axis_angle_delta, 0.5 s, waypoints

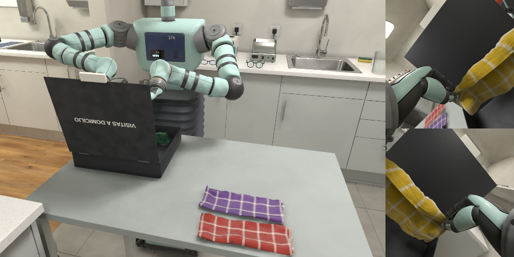R 536 -144 191, 37 0 -93, 93 -2 37, 0, tips 12 30 105, 17 43 106, 3 43 105. L 540 53 193, 37 0 -93, -93 1 -37, 0, tips 13 -29 105, 18 -41 105, 4 -42 105. Base. Camera 1421 385 598, -89 -17 -43, -19 98 1

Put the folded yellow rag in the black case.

right position: 0.0 0.4 0.1; rotation: -0.99 -0.07 -0.09 0.2; thumb: 0.2 1.6 -0.6; index: 0.0 -0.9 -0.4; middle: 0.1 -0.5 -0.2
left position: 0.0 0.4 0.0; rotation: -1.00 -0.03 -0.09 0.2; thumb: 0.2 -1.9 -0.7; index: -0.1 1.0 -0.4; middle: 0.1 0.4 -0.3
base: 0.0 0.0 0.0
